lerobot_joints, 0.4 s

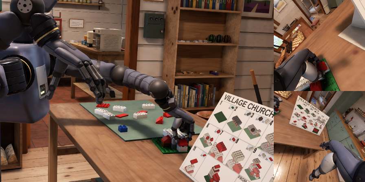R joints 102 104 -57 112 -81 96 -170, 330 -501 1108, 0 0 -100, 100 0 0, 96, tips 15 -12 123, 21 106 124, 4 106 125, -13 107 122, -28 104 102. L joints 80 13 -85 77 44 -84 81, 651 21 845, 0 0 -100, -96 -27 0, 14, tips 15 -26 124, 15 -65 125, 7 -45 63, -10 -44 56, -22 -42 51. Torso joints 593. Base. Camera 485 -1348 1295, -1 98 -19, 100 2 5
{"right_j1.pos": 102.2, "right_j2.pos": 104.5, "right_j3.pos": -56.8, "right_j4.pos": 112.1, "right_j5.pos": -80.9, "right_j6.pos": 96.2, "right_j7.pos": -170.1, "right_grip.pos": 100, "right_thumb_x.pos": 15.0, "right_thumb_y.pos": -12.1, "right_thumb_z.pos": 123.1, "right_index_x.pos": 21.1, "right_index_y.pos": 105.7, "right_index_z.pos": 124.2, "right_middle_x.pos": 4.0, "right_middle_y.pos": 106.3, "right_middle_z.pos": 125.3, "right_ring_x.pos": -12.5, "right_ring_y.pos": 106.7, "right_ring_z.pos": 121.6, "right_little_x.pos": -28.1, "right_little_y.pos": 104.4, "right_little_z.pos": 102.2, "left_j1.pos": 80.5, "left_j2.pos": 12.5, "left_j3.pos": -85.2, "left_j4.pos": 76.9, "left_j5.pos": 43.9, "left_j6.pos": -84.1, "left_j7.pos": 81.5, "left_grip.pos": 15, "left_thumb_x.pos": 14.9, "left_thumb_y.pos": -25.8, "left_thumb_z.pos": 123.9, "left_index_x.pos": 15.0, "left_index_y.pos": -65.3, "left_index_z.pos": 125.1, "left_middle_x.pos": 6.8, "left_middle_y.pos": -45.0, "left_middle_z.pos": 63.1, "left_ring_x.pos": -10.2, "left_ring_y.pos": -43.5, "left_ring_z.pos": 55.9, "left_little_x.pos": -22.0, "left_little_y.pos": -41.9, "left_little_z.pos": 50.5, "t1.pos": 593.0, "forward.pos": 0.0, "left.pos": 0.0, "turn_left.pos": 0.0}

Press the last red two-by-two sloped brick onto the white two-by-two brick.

{"right_j1.pos": 102.1, "right_j2.pos": 104.2, "right_j3.pos": -56.9, "right_j4.pos": 111.9, "right_j5.pos": -81.1, "right_j6.pos": 96.1, "right_j7.pos": -170.1, "right_grip.pos": 100, "right_thumb_x.pos": 14.9, "right_thumb_y.pos": -12.0, "right_thumb_z.pos": 123.1, "right_index_x.pos": 21.1, "right_index_y.pos": 105.6, "right_index_z.pos": 124.3, "right_middle_x.pos": 3.9, "right_middle_y.pos": 106.3, "right_middle_z.pos": 125.3, "right_ring_x.pos": -12.6, "right_ring_y.pos": 106.7, "right_ring_z.pos": 121.6, "right_little_x.pos": -28.2, "right_little_y.pos": 104.3, "right_little_z.pos": 102.2, "left_j1.pos": 79.3, "left_j2.pos": 12.2, "left_j3.pos": -85.6, "left_j4.pos": 75.8, "left_j5.pos": 43.0, "left_j6.pos": -82.9, "left_j7.pos": 81.5, "left_grip.pos": 0, "left_thumb_x.pos": 19.3, "left_thumb_y.pos": -66.8, "left_thumb_z.pos": 105.0, "left_index_x.pos": 23.4, "left_index_y.pos": -24.6, "left_index_z.pos": 103.1, "left_middle_x.pos": 6.8, "left_middle_y.pos": -45.0, "left_middle_z.pos": 63.0, "left_ring_x.pos": -10.4, "left_ring_y.pos": -43.7, "left_ring_z.pos": 55.9, "left_little_x.pos": -21.5, "left_little_y.pos": -41.7, "left_little_z.pos": 51.0, "t1.pos": 592.9, "forward.pos": -0.1, "left.pos": 0.0, "turn_left.pos": 0.0}
